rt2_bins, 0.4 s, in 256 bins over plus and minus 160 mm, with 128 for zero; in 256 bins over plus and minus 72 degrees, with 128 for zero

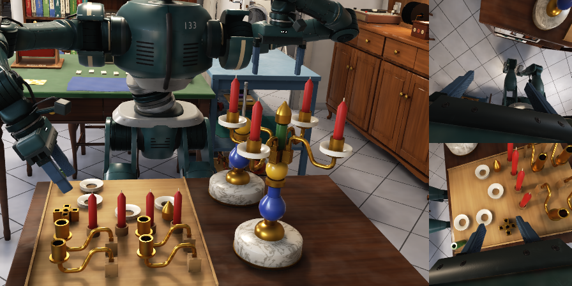R 586 -249 99, 1 52 -86, 100 -1 0, 66. L 260 282 253, 0 0 -100, 0 -100 0, 110. Base. Camera 1524 -162 543, -91 21 -36, 19 98 7

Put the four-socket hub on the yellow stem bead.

0 135 102 120 128 128 128 102 128 128 128 128 128 128 0 128 128 128
